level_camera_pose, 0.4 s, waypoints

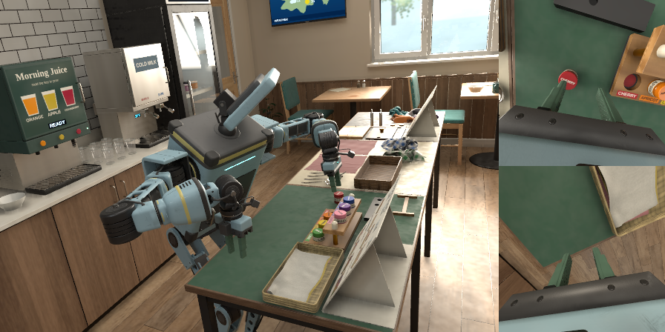R -113 636 1047, -1 100 0, 75 1 -66, 41. L 294 679 1557, 11 99 -7, -47 -1 -88, 57. Base. Camera 769, -4 33 94, 99 12 0
R472659512499600500575501434041 L574670639511599493453499412057 B500500500

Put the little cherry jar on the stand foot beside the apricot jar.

L577673646511599494453500412057
